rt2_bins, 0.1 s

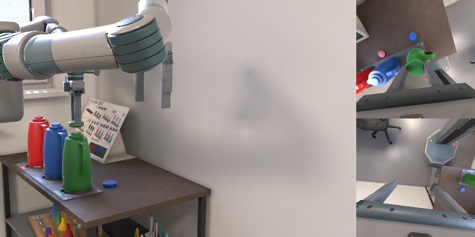R 398 -391 445, 0 0 -100, 0 100 0, 128. L 403 181 285, 0 1 -100, -21 -98 -1, 56. Base. Camera -244 -1421 626, 57 80 -19, 82 -58 2

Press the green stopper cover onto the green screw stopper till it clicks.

0 128 128 128 128 128 128 0 128 128 127 128 128 128 163 128 128 128
